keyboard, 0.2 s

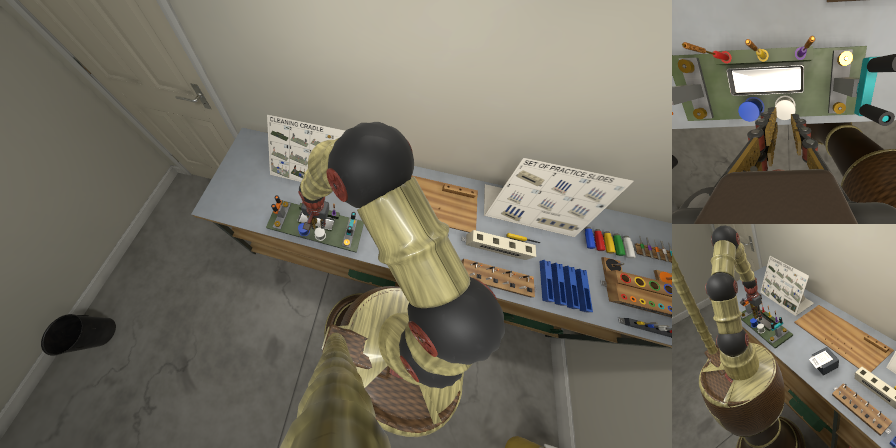R -71 873 368, 0 100 1, 96 0 -27, 23. Base. Camera 1016, 0 92 39, 100 0 0

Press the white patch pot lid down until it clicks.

> a2 r49 w21
